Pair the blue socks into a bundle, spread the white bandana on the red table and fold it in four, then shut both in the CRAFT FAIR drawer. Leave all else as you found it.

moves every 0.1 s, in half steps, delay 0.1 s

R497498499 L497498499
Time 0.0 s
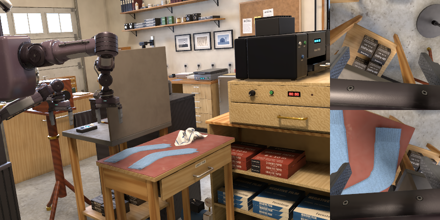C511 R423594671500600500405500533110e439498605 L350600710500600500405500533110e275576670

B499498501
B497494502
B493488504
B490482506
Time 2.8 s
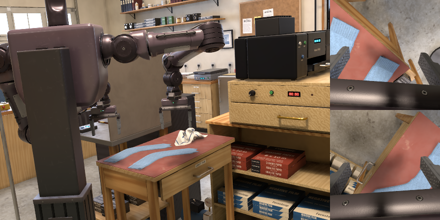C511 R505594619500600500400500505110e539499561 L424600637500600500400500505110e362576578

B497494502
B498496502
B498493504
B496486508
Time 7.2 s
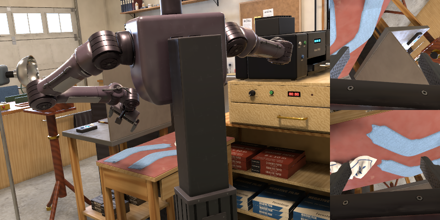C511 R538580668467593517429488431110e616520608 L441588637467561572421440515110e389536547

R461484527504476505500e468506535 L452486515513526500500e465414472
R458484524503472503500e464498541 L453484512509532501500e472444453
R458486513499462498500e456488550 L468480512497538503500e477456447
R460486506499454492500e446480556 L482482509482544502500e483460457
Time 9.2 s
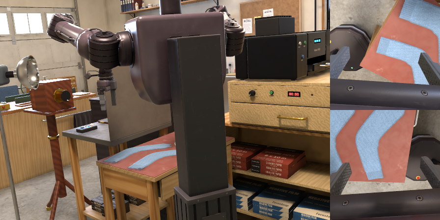C511 R498571673499600500582500443110e560479635 L428570647500600500526500597110e406480578

hold
R503498497 L502498495
R504498494
hold
R501498497
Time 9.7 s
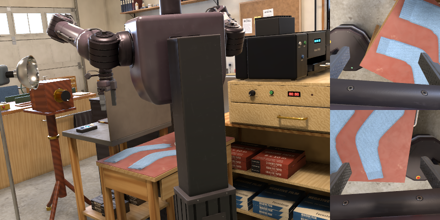C511 R499571672499600500582500443110e561479635 L428570647500600500526500597110e405480578

hold
hold
B502496502
B506487506
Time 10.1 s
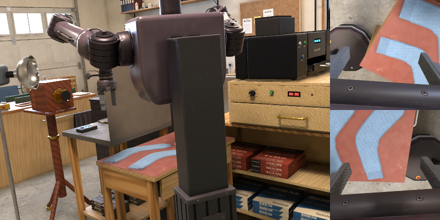C511 R499571672499600500582500443110e561479635 L428570647500600500526500597110e405480578

B512477512
B518467517
L510500505 B524459521
B528452524
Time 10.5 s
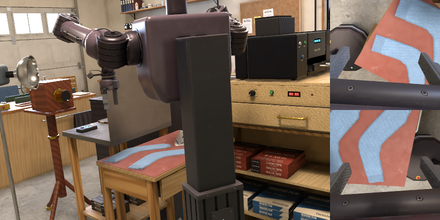C511 R501570681500600500585500447110e564480644 L432570652500600500522500598110e411480583

B530448526
B531445528
B531446528
B530448527
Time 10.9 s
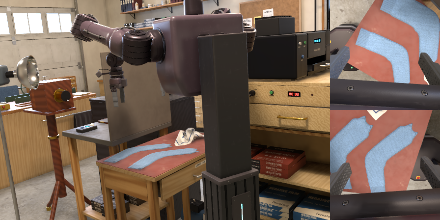C511 R506571702499600500589500454110e571480668 L439571667500600500513500599110e423480595

B528452525
B524457522
B519465518
B514474514
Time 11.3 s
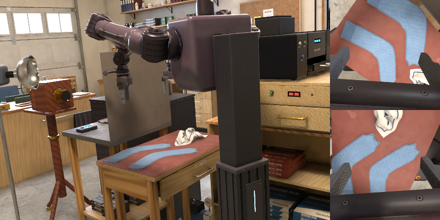C511 R508571719499600499592500460110e576479692 L444571680500600499506501600110e434480607

B509484508
hold
hold
hold
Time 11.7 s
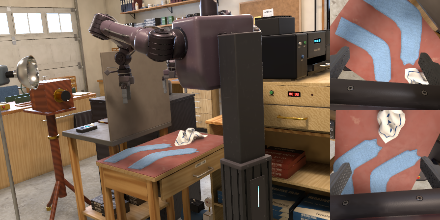C511 R509571724499600499593500462110e577479700 L446570683500600500504500600110e437479611

hold
hold
hold
hold
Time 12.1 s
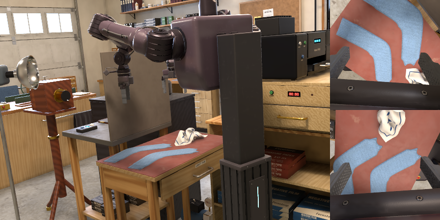C511 R508571723499600500593500462110e577479700 L445570683500600500504500600110e437480611

hold
hold
hold
R501500497 L501500497
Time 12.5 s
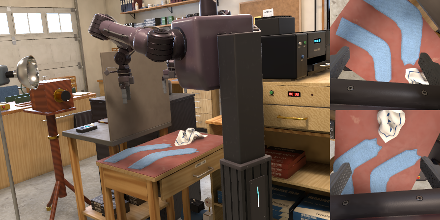C511 R508571723499600500593500462110e577479700 L445570683500600500504500600110e437480611

R502508499e491512499 L501506497e505512509
R502520499e491524499 L501518497e505524507
R501530497e491536499 L501532497e505536507
R501540497e492544501 L501542497e505544507
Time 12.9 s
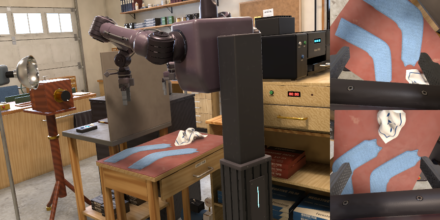C511 R508574724499600500593500462110e577482700 L445574683500600500504500600110e437482611

R501550497e492550501 L501550497e503550509
R501550497e492550501 L501550497e503552509
R503544497e492548501 L501544497e503548508
R503538497e492544501 L501538497e505544507
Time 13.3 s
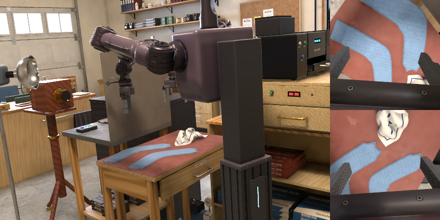C511 R508585724499600500593500462110e577492700 L445585683500600500504500600110e437492612

R501538497e491542499 L503538497e505542507
R501538497e491544499 L503538497e505544507
R501540497e492546501 L501540497e505546507
R501540497e494544500 L499540498e505546507
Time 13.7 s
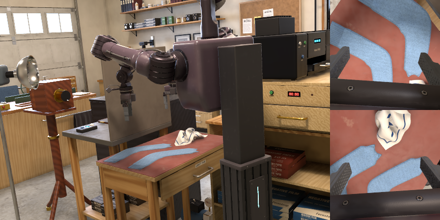C511 R508594723499600500593500462110e577501700 L445594683500600500504500600110e437501612

R501538497e493544498 L501540497e505544507
R501538497e493544498 L501540497e505544507
R501542497e492546501 L501540497e503546508
R501536497e492542501 L501536497e503542508
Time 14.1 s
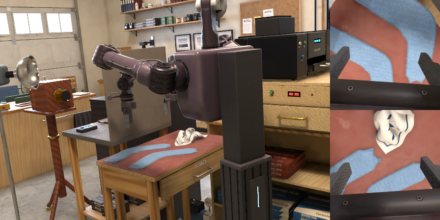C511 R508603723499600500593500462110e577510700 L445603683500600500504500600110e437510612

R501528497e493536498 L501528497e504536505
R503516497e495526498 L501516497e506528504
hold
hold
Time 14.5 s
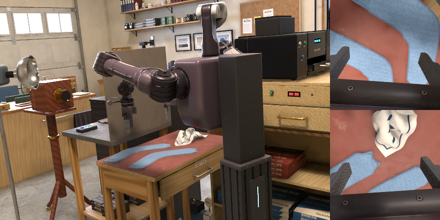C511 R508609723500600500593500462110e577517700 L445609683500600500504500600110e437518611

hold
hold
hold
R492510495500496500460 L492510495501506504460
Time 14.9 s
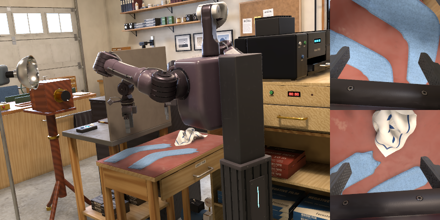C511 R508608723499600500593500462110e577517700 L445608683500600500504500600110e437518611

R480520490500488500460 L481522490501514508460
R461538486500480500460 L467538484502526512460
R446552481500472500500 L453554483504538518500
R436564476502466499500 L441566479506544521460
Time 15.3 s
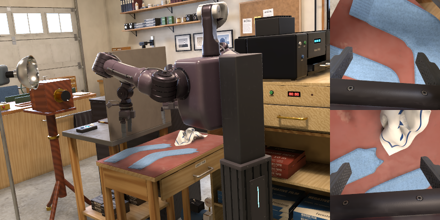C511 R502615721500600499596500473109e571520699 L440615681493600501519500598093e436519611

R432568476502464499460 L436568476508548523460
R434566475501466502460 L441564477512546521468e466542465
R443558476501470502467 L448558480511540517500e464552460
R460540483503478501500 L462542484509530512500e473546465
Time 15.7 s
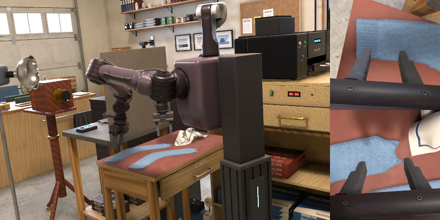C511 R487630716500600499600500499052e555528695 L426630676479597513552500586040e431524604

R475524490503486501500 L478524491507520508500e480538475
R492510496 L492510496
R502504499500498500500 L502502499501502502500
hold
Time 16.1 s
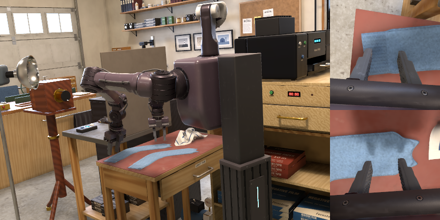C511 R482635714500600500600500508040e548533691 L421635674476595519562500579040e426531598

R504498499
hold
hold
L501496497
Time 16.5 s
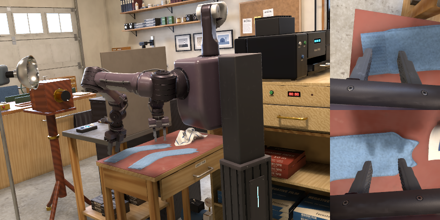C511 R482635714500600500600500509040e547533691 L421635675476595519562500579040e426531598

L502496499
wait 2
R504498499
hold
R504502499 L502502499
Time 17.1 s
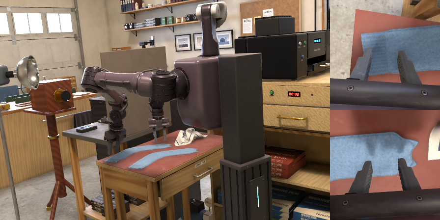C511 R482635714500600500600500509040e547533691 L421635675476595519562500579040e426531598

R504510499 L502508499
R504522499 L502520499
R504532499 L502530499e499534504
R504534499 L504530499e499538503
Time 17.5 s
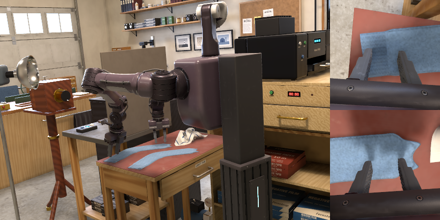C511 R482638714500600500600500509040e547535691 L421638675476595519562500579040e426533598

R504526499 L501522497
R504514499e494524496 L502510499
R504504499
hold
